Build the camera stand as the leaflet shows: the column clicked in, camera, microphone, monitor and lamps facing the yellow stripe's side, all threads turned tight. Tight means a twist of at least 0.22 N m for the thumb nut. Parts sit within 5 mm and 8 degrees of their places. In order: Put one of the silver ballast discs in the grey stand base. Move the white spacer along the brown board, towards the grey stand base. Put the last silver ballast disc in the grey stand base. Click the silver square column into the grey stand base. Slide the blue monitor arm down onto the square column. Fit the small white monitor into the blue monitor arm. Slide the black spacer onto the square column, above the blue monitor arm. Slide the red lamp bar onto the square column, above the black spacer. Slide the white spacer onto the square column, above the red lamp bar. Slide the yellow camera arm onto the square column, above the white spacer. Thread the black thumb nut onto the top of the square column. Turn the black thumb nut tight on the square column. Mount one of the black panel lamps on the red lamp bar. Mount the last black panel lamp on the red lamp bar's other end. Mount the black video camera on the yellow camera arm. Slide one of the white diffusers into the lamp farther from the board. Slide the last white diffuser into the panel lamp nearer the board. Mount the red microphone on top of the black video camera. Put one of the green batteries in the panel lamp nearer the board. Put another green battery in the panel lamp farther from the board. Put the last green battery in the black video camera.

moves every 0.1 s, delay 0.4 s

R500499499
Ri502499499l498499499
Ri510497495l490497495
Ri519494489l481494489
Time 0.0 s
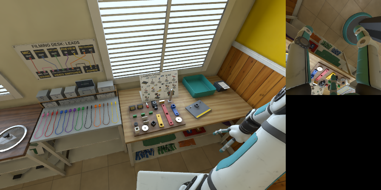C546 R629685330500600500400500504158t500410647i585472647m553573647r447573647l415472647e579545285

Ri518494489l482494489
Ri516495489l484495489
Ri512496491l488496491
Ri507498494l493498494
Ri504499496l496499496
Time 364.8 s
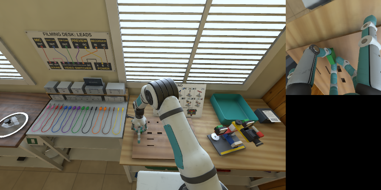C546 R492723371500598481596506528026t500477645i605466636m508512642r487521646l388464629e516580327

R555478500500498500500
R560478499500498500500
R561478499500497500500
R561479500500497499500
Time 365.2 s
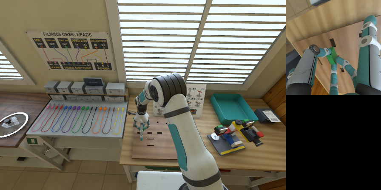C546 R499713372500598481596505529025t500477645i605466636m508512642r487521646l388464629e521571324

R561479500500498499500
R561479500500498499500
R561479499
R561479498500498500500
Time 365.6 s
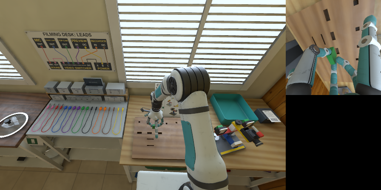C546 R523703372500598482594506532025t500477645i605466636m508512642r487521646l388464629e535562320

R562478496
R561478495500498499500
R560479493500498499500
R560479491500498499500
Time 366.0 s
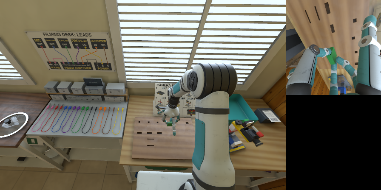C546 R550695372501598482593506535025t500477645i605466636m508512642r487521646l388464629e548556316

R560479488500498499500
R560478486500498499500
R559478484500498499500
R558479483500498499500
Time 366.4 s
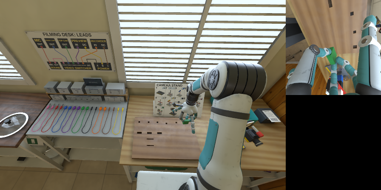C546 R573686370501598482592506538025t500477645i605466636m508512642r487521646l388464629e559553310

R558479483500497500500
R558479483500496500500
R558479482500496499500
R557479482500496499500
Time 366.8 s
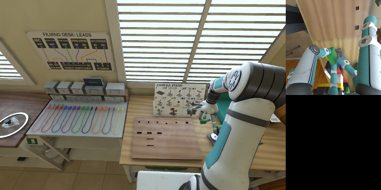C546 R603676364502598483591506541025t500477645i605466636m508512642r487521646l388464629e568550303

R556480482500495499500
R553482483500495499500
R543489486
R533496490499498499500
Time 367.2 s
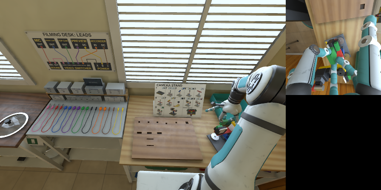C546 R628667357502599483589506546025t500477645i605466636m508512642r487521646l388464629e576550298

R519506494500498499500
R507511497
R500508498
hold
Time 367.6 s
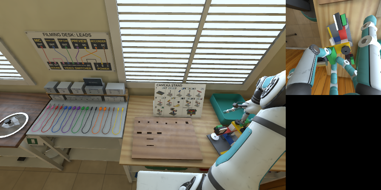C546 R649661351504599484586505551025t500477645i605466636m508512642r487521646l388464629e585553296

hold
hold
hold
hold
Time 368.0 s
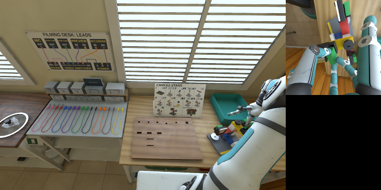C546 R656664349504599483585505552025t500477645i605466636m508512642r487521646l388464629e588556296

R498499499
hold
R498499499
hold
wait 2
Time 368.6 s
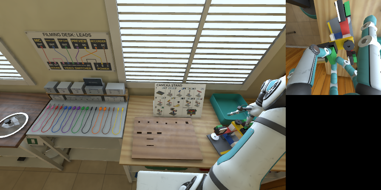C546 R656664349505599483585505552025t500477645i605466636m508512642r487521646l388464629e588555296

R499499498
R498500497500501499500
R498501497501502498500
R499501498
R499502498
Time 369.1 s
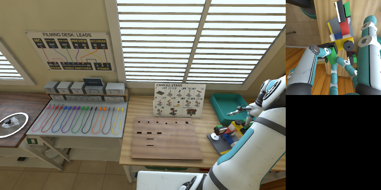C546 R656664349505599483585505552025t500477645i605466636m508512642r487521646l388464629e588555296

R499504499
R499505499
R499505499
R499504499
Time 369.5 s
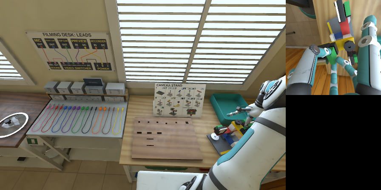C546 R656665348506599484586503551025t500477645i605466636m508512642r487521646l388464629e587555296

R499504499
R499504499
R500504499
R500504499
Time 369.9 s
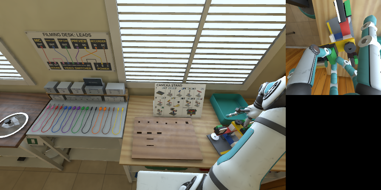C546 R656667348506599484586503551025t500477645i605466636m508512642r487521646l388464629e588555296

R499504499
R499504499
R499503499
R499501499
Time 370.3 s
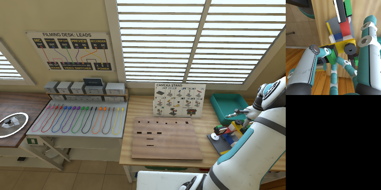C546 R656670348506599484586503551025t500477645i605466636m508512642r487521646l388464629e588556297

hold
hold
Rt500494500i503499498m504505503r498503500l499500499
Rt500495499
Rm504505503
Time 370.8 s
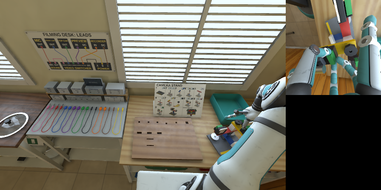C546 R656671348506599484586503551025t500477645i605466636m508512642r487521646l388464629e589557297

Rt500497500i502499498m504505502r498503500
Rt500498501i502499498m503504501r497503500
Rt500498502i502499498m503504501r497501500
Ri502499498m503504501l501500500
Ri502499498m503505501
